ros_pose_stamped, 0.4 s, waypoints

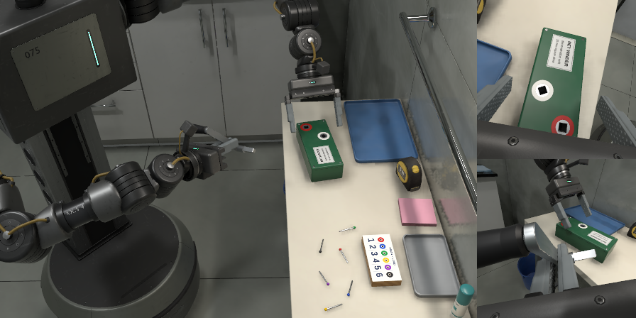R 489 183 147, -7 97 -25, 94 15 31, 6. L 539 428 79, 55 -40 -73, -59 -81 0, 110. Camera 1206 -396 961, -56 47 -68, 69 73 -7
right_pose: {position: {x: 0.4886, y: 0.1829, z: 0.1468}, orientation: {x: -0.435, y: -0.659, z: -0.485, w: 0.375}}
right_gripper: {position: 0.0056}
left_pose: {position: {x: 0.5394, y: 0.4283, z: 0.0793}, orientation: {x: 0.885, y: -0.286, z: 0.348, w: 0.114}}
left_gripper: {position: 0.1099}

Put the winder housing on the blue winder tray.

right_pose: {position: {x: 0.4885, y: 0.1824, z: 0.1479}, orientation: {x: -0.434, y: -0.661, z: -0.485, w: 0.372}}
right_gripper: {position: 0.0005}
left_pose: {position: {x: 0.5492, y: 0.4194, z: 0.0264}, orientation: {x: 0.885, y: -0.286, z: 0.349, w: 0.114}}
